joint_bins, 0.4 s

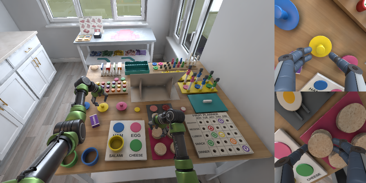R joints -1 3 108 -148 86 -50, 513 -153 916, 0 0 -100, -55 -83 0, 61, tips 0 -40 145, 12 39 146, -12 39 147. L joints 8 47 45 38 -76 109, 758 244 942, 1 -1 -100, 51 -86 1, 44, tips 0 31 145, 12 -30 146, -12 -30 146. Torso joints 683. Base. Camera 116 -4 1691, 70 -3 -71, -5 -100 0

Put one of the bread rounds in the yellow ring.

93 133 140 126 140 139 93 128 128 128 128 128 128 128 128 128 128 128 128 128 128 128 89 128 128 128 128 128 128 128 128 128 128 128 128 128
